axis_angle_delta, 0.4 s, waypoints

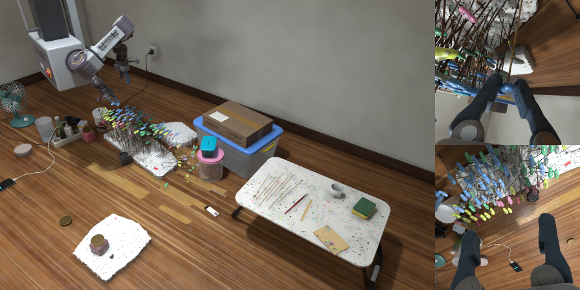R 312 -5 492, 0 0 -100, 0 -100 0, 72. L 337 268 205, 33 -62 -71, 87 49 -2, 13. Base. Camera -386 -1649 1306, 52 61 -60, 77 -64 2

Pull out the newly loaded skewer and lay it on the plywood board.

right position: 0.0 0.0 0.0
left position: 0.0 1.5 14.1; rotation: -0.02 0.09 1.00 13.0; gripper: 0.9
